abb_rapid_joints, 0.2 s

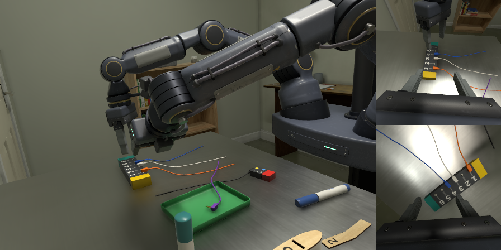R joints -2 68 -14 33 -2 81 29, 670 -221 72, -5 10 -99, 53 85 5, 76. L joints -3 68 12 49 24 61 86, 652 -50 115, 1 -79 -62, -100 -1 0, 70. Torso joints 538. Camera 810 555 329, -38 -89 -27, -91 41 -9
T_ROB_R: MoveAbsJ [-2.0,68.4,-14.0,33.1,-1.7,81.3,29.3], vmax, fine, tool0;
T_ROB_R: g_MoveTo 76.3;
T_ROB_L: MoveAbsJ [-2.9,68.1,11.6,48.8,23.7,61.1,85.9], vmax, fine, tool0;
T_ROB_L: g_MoveTo 69.7;
Set_torso [537.9];

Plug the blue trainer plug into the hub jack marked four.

T_ROB_R: MoveAbsJ [0.4,69.8,-14.6,29.8,1.5,83.0,41.5], vmax, fine, tool0;
T_ROB_L: MoveAbsJ [-2.8,67.6,11.7,49.3,23.7,61.3,86.0], vmax, fine, tool0;
